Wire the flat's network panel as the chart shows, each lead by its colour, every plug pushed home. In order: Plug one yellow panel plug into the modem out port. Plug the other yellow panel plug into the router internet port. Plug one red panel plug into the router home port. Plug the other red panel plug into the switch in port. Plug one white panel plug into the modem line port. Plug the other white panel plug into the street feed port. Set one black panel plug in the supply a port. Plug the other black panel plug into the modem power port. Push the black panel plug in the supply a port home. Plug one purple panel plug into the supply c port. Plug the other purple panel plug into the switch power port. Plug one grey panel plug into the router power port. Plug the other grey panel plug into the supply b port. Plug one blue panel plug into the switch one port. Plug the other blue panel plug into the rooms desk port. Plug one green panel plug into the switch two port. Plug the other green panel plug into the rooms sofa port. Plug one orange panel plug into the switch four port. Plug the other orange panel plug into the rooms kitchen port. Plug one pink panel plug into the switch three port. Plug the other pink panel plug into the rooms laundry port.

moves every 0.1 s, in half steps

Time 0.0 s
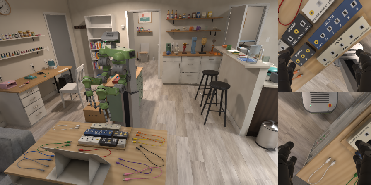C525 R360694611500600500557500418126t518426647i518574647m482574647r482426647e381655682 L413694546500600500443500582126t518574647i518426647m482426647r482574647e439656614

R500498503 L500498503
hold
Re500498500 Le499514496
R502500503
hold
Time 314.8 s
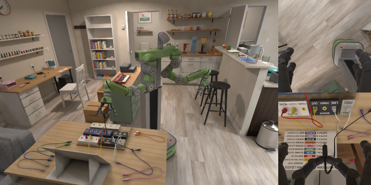C525 R421672517490584447599501483126t518417642i518582643m482510644r482492644e480655594 L676696659500600500421500438126t518574647i518426647m482426647r482574647e608661682

R500522503
R501544502
R501562502
R502582503494500499500
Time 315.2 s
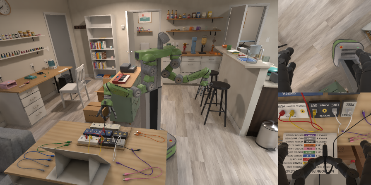C525 R421680517490584447599501483126t518417642i518582643m482510644r482492644e481660595 L676696659500600500421500438126t518574647i518426647m482426647r482574647e608661682

R500596503487500502500
R501610504485500503500
R501614504485500503500
R500608503490500503500
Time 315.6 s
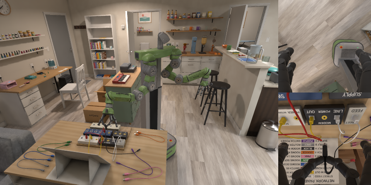C525 R421702517490579440599501484126t518417642i518582643m482510644r482492644e486671600 L676696659500600500421500438126t518574647i518426647m482426647r482574647e608661682

R501600502494500502500
R501584502
R501570502
R500552503
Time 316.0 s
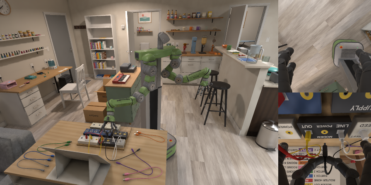C525 R421720517489578438599501484126t518417642i518582643m482510644r482492644e489677603 L676696659500600500421500438126t518574647i518426647m482426647r482574647e608661682

R501538504
R500522503
R501508502
hold
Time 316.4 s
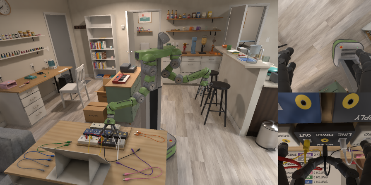C525 R421726517489578438599501484126t518417642i518582643m482510644r482492644e489679603 L676696659500600500421500438126t518574647i518426647m482426647r482574647e608661682

R501498502
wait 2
R498500501
R498504501502500499500
R500506500
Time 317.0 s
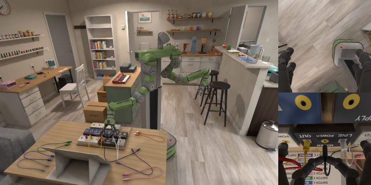C525 R421727517489578439599501484126t518417642i518582643m482510644r482492644e489679603 L676696659500600500421500438126t518574647i518426647m482426647r482574647e608661682

R500508500
R501508502
R500506503
R500504503
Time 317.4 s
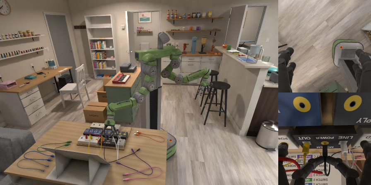C525 R421728517489579439599501484126t518417642i518582643m482510644r482492644e488679602 L676696659500600500421500438126t518574647i518426647m482426647r482574647e608661682

hold
R501500502
hold
hold
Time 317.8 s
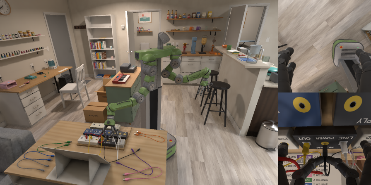C525 R421728517489579439599501484126t518417642i518582643m482510643r482492644e488679602 L676696659500600500421500438126t518574647i518426647m482426647r482574647e608661682

hold
hold
hold
hold
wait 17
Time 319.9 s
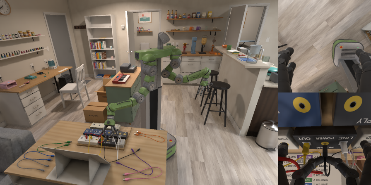C525 R421728517489579439599501484126t518417642i518582643m482510643r482492644e488679602 L676696659500600500421500438126t518574647i518426647m482426647r482574647e608661682

hold
hold
hold
hold
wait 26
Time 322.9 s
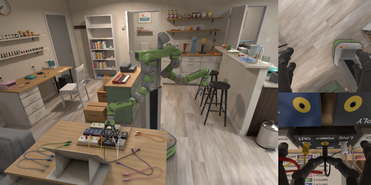C525 R421728517489579439599501484126t518417642i518582643m482510643r482492644e488679602 L676696659500600500421500438126t518574647i518426647m482426647r482574647e608661682

hold
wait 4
R501504502
R500508503
R500510503
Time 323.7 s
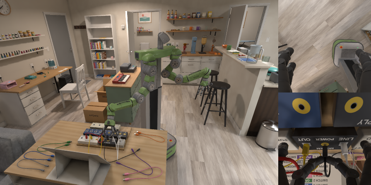C525 R421729517489578439599501484126t518417642i518582643m482510643r482492644e488679602 L676696659500600500421500438126t518574647i518426647m482426647r482574647e608661682

R500510503
R502514503
R501516502
R501516502
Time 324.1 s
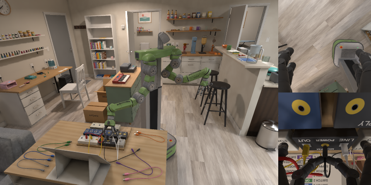C525 R421730517489578438599501484126t518417642i518582643m482510643r482492644e488679602 L676696659500600500421500438126t518574647i518426647m482426647r482574647e608661682

hold
hold
R501516502
R501520502
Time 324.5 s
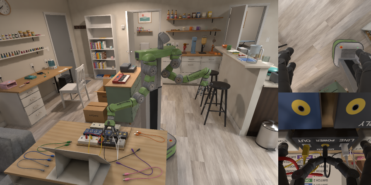C525 R421730517489578438599501484126t518417642i518582643m482510643r482492644e488680602 L676696659500600500421500438126t518574647i518426647m482426647r482574647e608661682

R502524503
R502526503
R502526503
R502524503
